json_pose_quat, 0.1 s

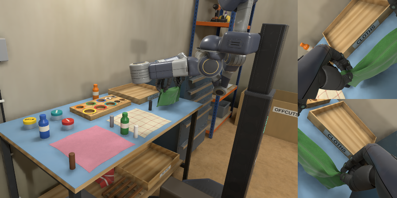R 397 -145 125, 4 0 -100, 98 20 4, 0, tips 17 40 124, 21 54 126, 4 51 125, -12 47 121, -28 49 110. L 393 37 125, 4 0 -100, -98 21 -3, 3, tips 15 -46 122, 21 -61 125, 4 -67 125, -13 -61 122, -27 -62 110. Base. Camera -238 1110 501, 54 -78 -33, -81 -59 7
{"right": {"position": [0.397, -0.145, 0.125], "rotation": [0.016, 0.631, 0.776, 0.012], "gripper": 0.000, "thumb": [0.017, 0.040, 0.124], "index": [0.021, 0.054, 0.126], "middle": [0.004, 0.051, 0.125], "ring": [-0.012, 0.047, 0.121], "little": [-0.028, 0.049, 0.110]}, "left": {"position": [0.393, 0.037, 0.125], "rotation": [0.014, -0.627, 0.779, -0.011], "gripper": 0.003, "thumb": [0.015, -0.046, 0.122], "index": [0.021, -0.061, 0.125], "middle": [0.004, -0.067, 0.125], "ring": [-0.013, -0.061, 0.122], "little": [-0.027, -0.062, 0.110]}, "base": [0.000, 0.000, 0.000]}

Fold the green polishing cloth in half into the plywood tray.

{"right": {"position": [0.405, -0.146, 0.140], "rotation": [0.020, 0.629, 0.777, 0.016], "thumb": [0.021, 0.077, 0.103], "index": [0.019, 0.030, 0.114], "middle": [0.005, 0.040, 0.118], "little": [-0.027, 0.049, 0.110]}, "left": {"position": [0.401, 0.036, 0.141], "rotation": [0.023, -0.627, 0.778, -0.016], "gripper": 0.000, "thumb": [0.016, -0.051, 0.121], "index": [0.021, -0.057, 0.124]}}
